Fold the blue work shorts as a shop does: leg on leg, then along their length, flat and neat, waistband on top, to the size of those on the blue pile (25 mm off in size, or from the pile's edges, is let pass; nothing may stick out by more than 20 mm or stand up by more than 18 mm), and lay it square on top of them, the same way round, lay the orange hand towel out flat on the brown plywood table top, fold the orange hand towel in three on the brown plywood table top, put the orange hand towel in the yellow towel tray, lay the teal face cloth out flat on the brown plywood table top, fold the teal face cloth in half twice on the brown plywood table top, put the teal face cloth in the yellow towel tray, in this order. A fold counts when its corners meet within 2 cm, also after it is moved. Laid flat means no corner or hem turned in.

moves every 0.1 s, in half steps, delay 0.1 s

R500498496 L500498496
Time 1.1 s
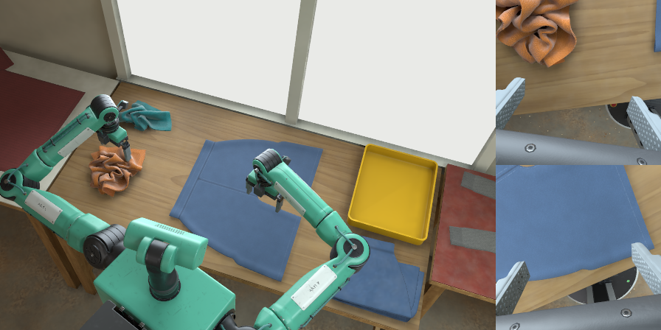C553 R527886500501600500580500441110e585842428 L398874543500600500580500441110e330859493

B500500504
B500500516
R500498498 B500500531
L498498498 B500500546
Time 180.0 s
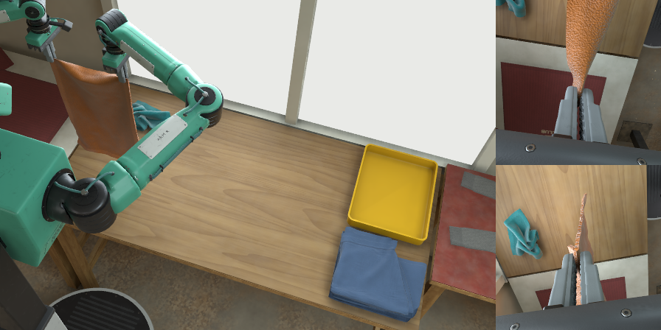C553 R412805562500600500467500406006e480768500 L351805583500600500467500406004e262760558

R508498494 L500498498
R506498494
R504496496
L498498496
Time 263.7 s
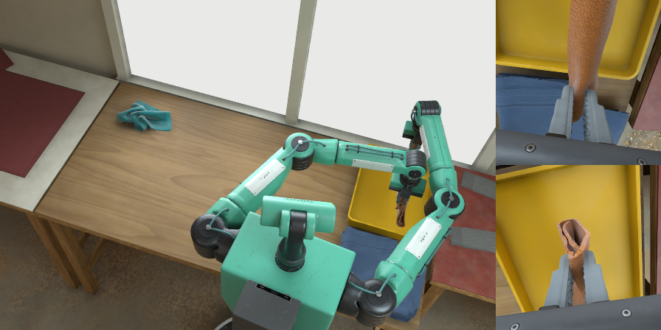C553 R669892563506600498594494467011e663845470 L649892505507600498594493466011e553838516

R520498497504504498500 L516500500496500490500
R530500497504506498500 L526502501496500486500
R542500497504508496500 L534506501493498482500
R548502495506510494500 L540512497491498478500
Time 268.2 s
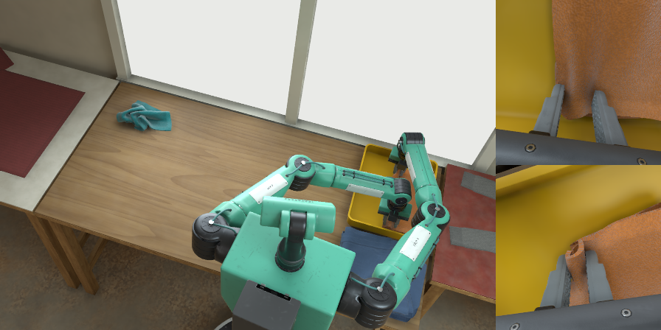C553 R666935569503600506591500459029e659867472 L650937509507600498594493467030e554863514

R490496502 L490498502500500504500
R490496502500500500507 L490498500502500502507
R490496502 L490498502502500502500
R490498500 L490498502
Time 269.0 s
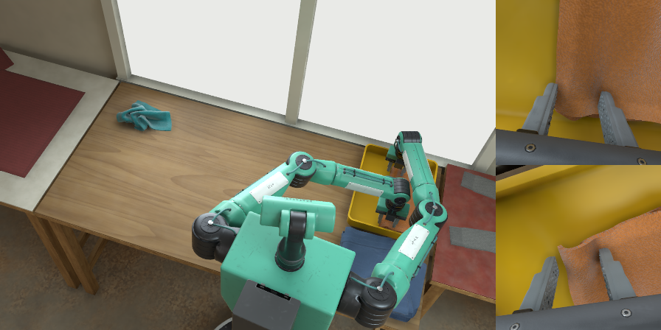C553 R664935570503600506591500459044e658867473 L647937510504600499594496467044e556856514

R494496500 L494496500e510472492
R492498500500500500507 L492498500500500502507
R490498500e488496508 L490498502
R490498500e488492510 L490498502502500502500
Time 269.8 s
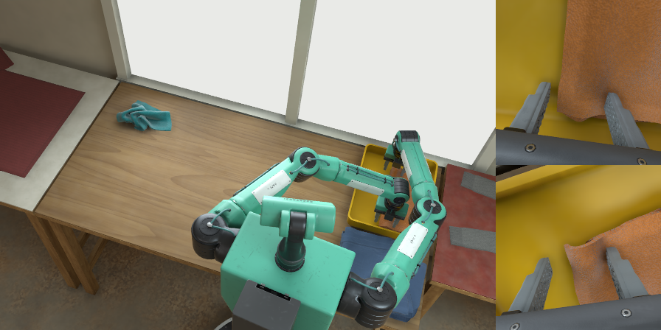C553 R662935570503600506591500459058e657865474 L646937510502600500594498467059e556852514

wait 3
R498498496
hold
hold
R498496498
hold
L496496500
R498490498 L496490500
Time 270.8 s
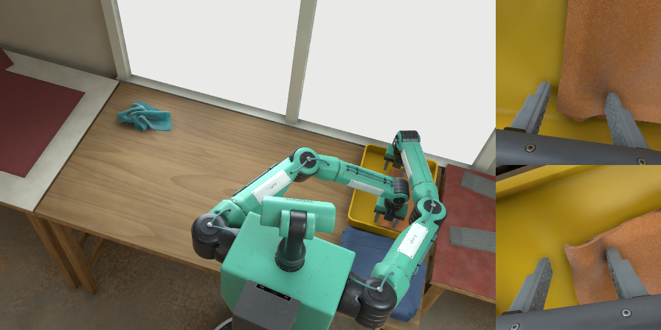C553 R662935570503600506591500459058e657865474 L646937510502600500594498467059e556852514

R496480498 L496480500
R496466498502500500500 L496466498498500498500
R496456496 L492454500498502496500
R494450496 L488444502498504496500
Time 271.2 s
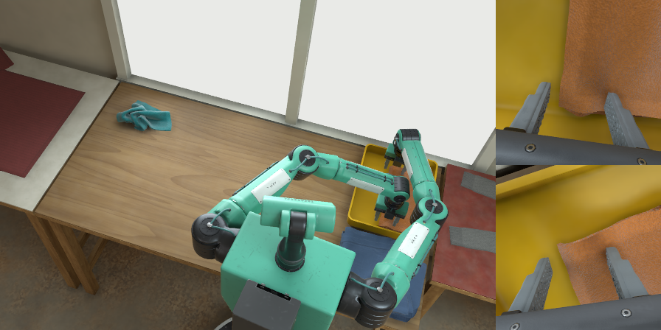C553 R662930570503600507591501459058e659862473 L645932511503600499594497467059e554848516

R492452498500500500496 L482442505498506498496
R492456498 L474444505500508500500e478462517
R490460494500502500494 L466448505502510502500
R488464492 L460448505502510502500
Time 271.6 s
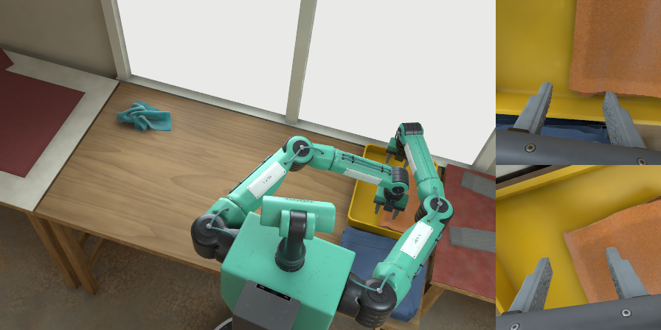C553 R661921570503600507591501459057e661858472 L641920512504600498592496462055e549839520

R484468492 L452450505500510502496
R484470492 L442454508500512502500
R482472493500500500496 L434456508500512502500e451464529
R480476491 L430460510500512502500
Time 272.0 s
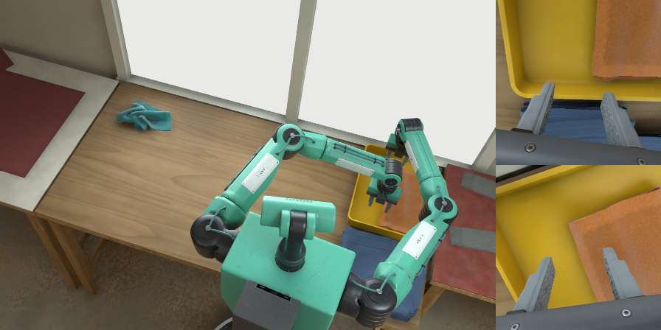C553 R659915569503600507591501458048e663855471 L631910513503600499589497454051e538831526

R478480489500502500497 L424464510500512504495
R478482489 L416470510500510504500
R478486489 L414474510500510502500e431472528
R478490489 L422482510500508502500
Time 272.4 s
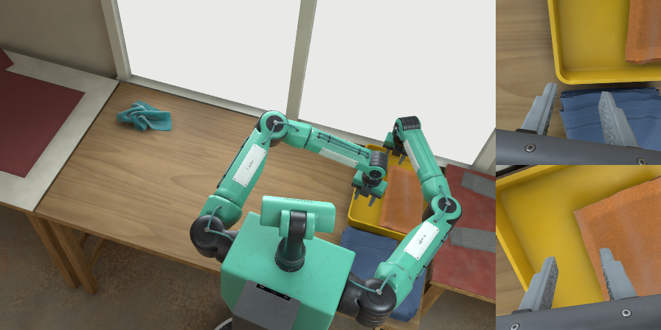C553 R655911567503600507590501457045e665853469 L615903515501600499585499447046e524824533

R482494491 L436488506500506502500
R488496494500500502500 L458494503500504502500
R494498496 L474496503
L488498500500502500500
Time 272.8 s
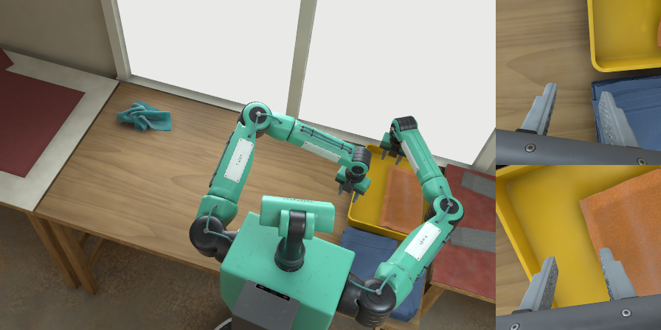C553 R652910565502600507590501457045e665853468 L603901516500600499583500444046e515822536

hold
hold
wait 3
L500500498
hold
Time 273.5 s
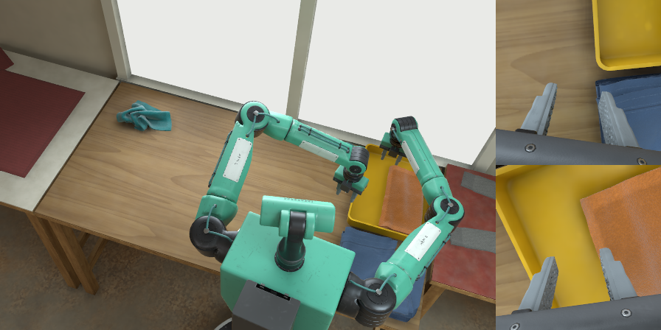C553 R652910565502600507590501457045e666853468 L602901517500600499582500443046e515822536

hold
hold
R502500496
R510502496500500500507
R524506493500498500500
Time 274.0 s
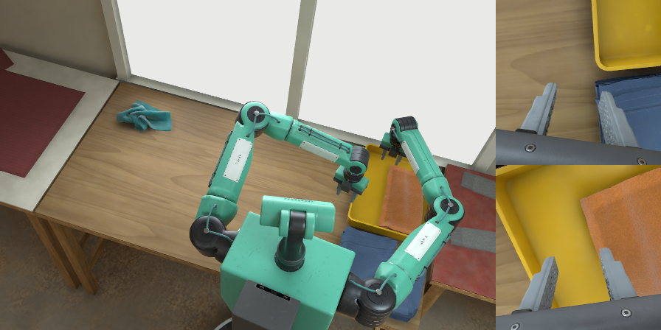C553 R652910565502600507590501457045e666854468 L603902517500600499582500443046e515822536

R534512491498498500517
R544520489498496498500
R550528489500496498511
R550534489500496500500
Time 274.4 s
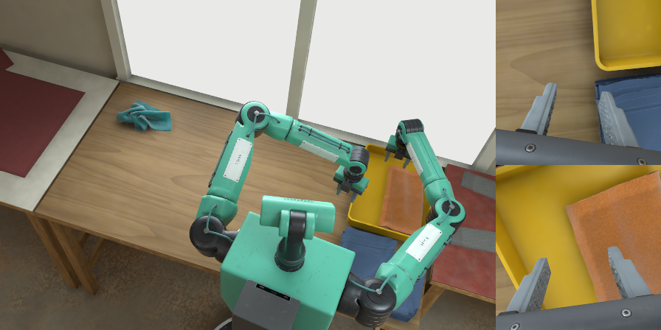C553 R660914564502600506591500459072e668856466 L603902517500600499582500443046e515822536

R542538489498496500510
R534538493498496498500
R526540495498496498503
R516544496500496500500
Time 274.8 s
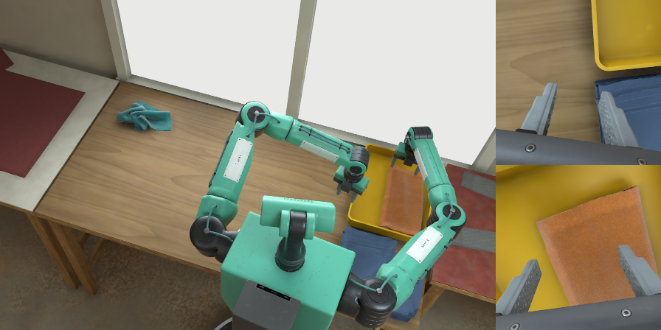C553 R669923562502600505593500462086e668860466 L603902517500600499582500443046e515822536

R510546496
R508542498
R504534498
R500524498
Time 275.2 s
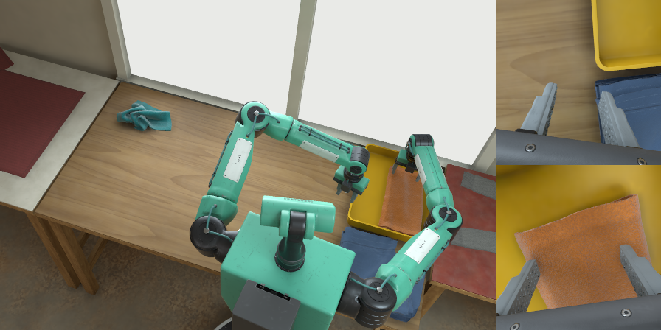C553 R672932562502600505593500463086e666864466 L603902516500600499582500443046e515822536

R498514498
R498504498
hold
R498498498
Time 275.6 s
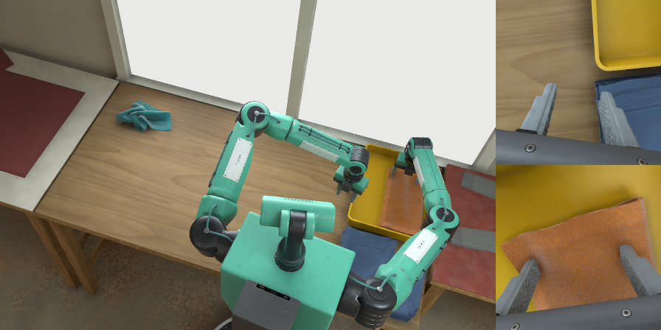C553 R672935562502600505593500463086e666866466 L603902517500600499582500443046e515822536

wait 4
R498500498
R498502498
hold
R498500498
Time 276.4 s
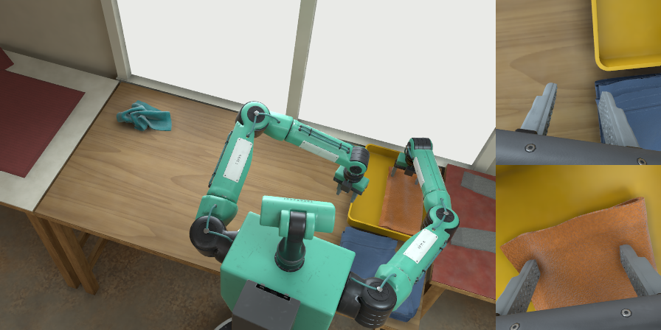C553 R672936562502600505593500463086e666866467 L603902516500600499582500443046e515822536

R498502498
hold
hold
R498500498500500498505
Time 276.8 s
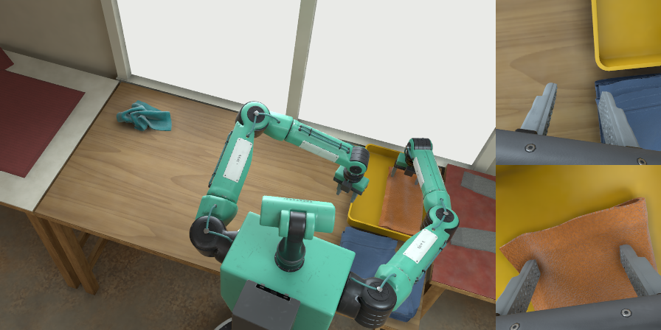C553 R672936562502600505593500463086e666866467 L603902516500600499582500443046e515822536

hold
hold
R498496498
R498496498500500500505
R498500498
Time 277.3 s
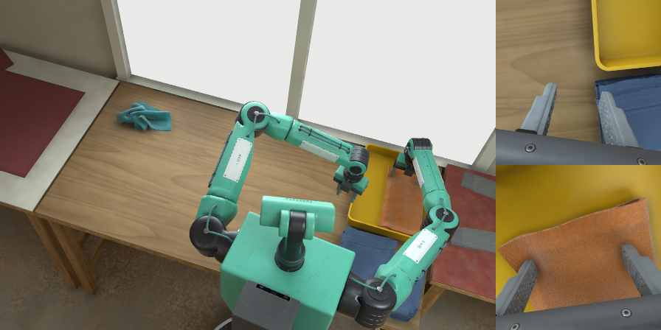C553 R672936562502600505593500463096e666866467 L603902516500600499582500443046e515822536

R498502498
hold
R496502498500500500505
hold
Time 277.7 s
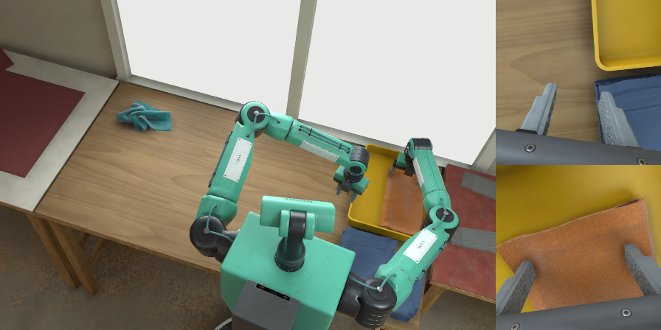C553 R672936562502600505593500463100e666866467 L603902516500600499582500443046e515822536

R498502498
hold
R498502498498500498506
hold
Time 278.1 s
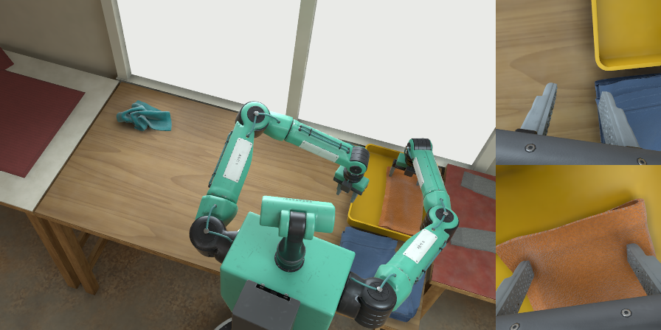C553 R672937562502600505593500463106e665866467 L603902516500600499582500443046e515822536

R496502498500500500500
hold
R498504498
hold
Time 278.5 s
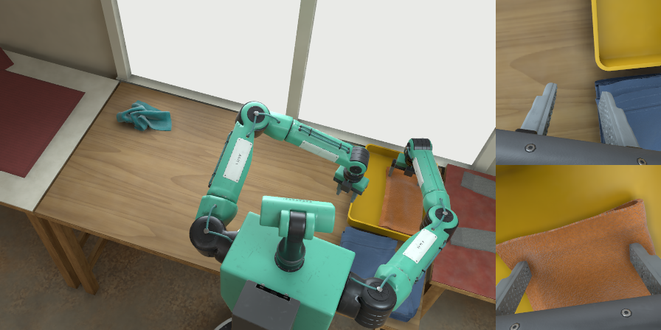C553 R672937562502600505593500463106e665866467 L603902516500600499582500443046e515822536

hold
hold
R498496498
R498486498
R498470498
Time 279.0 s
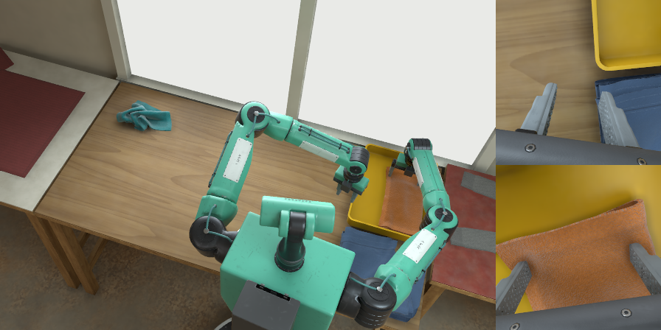C553 R672936562502600505593500463106e665866467 L603902517500600499582500443046e515822536

R496454498500500500497
R496440498500504500500 L498496498
R494436496500508500490
R488434496498514500500
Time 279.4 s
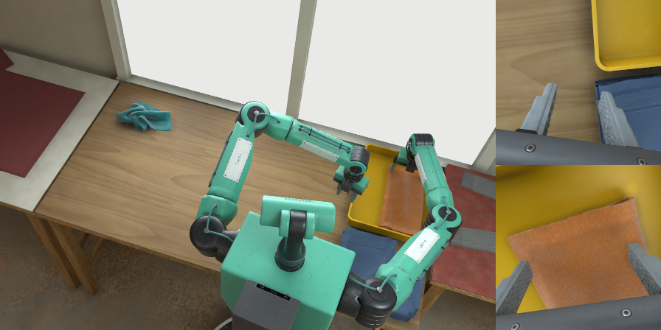C553 R672927562502600505592500462095e668860466 L603901517500600499582500443046e515822536

R480438493498518500493
R468442491498520502500
R460444485498520502492
R450446483498522502500
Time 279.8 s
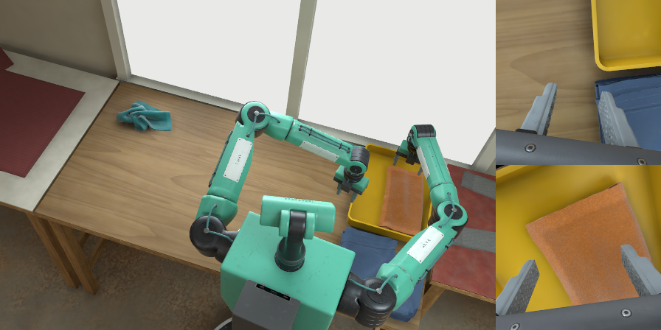C553 R667914561502600503586500450081e670855464 L603901517500600499582500443046e515822536

R441450480498522500493
R431452480498520500500
R423456476496520502492
R415460472496522502500
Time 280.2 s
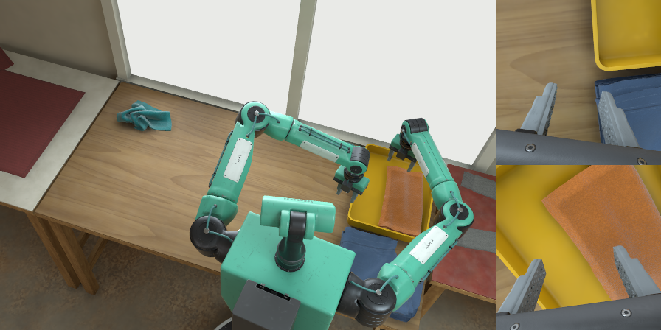C553 R655904557502600502578500437066e671850463 L603901517500600499582500443046e515822536

R411466473498520502496
R419474474498516502500
R431482478498514502500
R452488485498510500500
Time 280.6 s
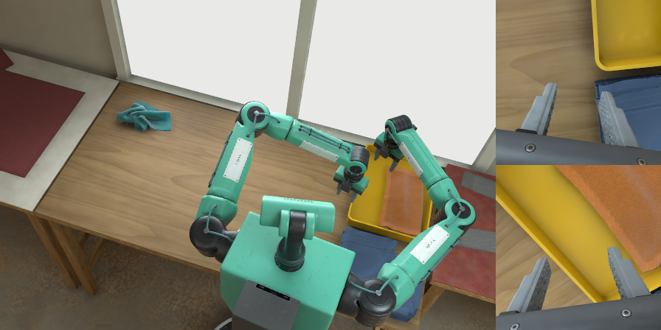C553 R638898551501600500568500427061e671848463 L603901517500600499582500443046e515822536

R470492491498506500500
R484496494
hold
hold
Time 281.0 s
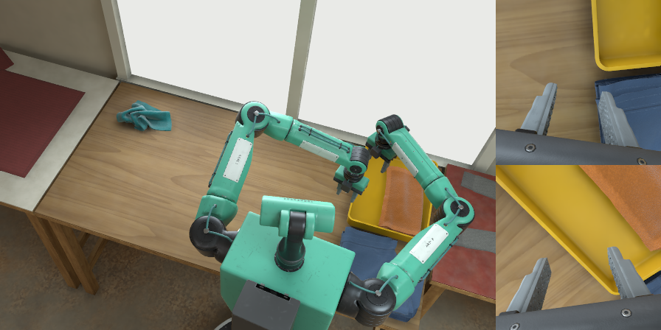C553 R632897549501600499565499424061e670848464 L603901517500600499582500443046e515822536

hold
hold
R496498500500502500500 L490496500500502500500
R494498502500504498503 L482494503500506500500
R492498506500508496500 L466488507500512500500
